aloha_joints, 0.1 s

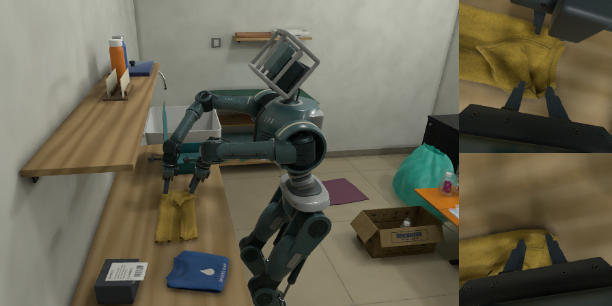R joints 93 30 -121 87 -96 55 60, 534 -164 40, 18 1 -98, 0 -100 -1, 40. L joints 84 -17 -114 78 -118 72 -75, 416 -156 38, 42 0 -91, -1 -100 0, 41. Torso joints 409. Base. Camera 438 1266 866, -13 -90 -42, -99 14 0
[1.458, -0.298, -1.991, 1.354, -2.056, 1.254, -1.305, 0.37, 1.619, 0.523, -2.104, 1.510, -1.667, 0.959, 1.053, 0.36, 0.409, 0.000, 0.000, 0.000]

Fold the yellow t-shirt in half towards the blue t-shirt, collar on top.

[1.418, -0.302, -2.001, 1.323, -2.087, 1.243, -1.313, 0.37, 1.588, 0.512, -2.112, 1.486, -1.684, 0.934, 1.055, 0.36, 0.413, 0.000, 0.000, 0.000]
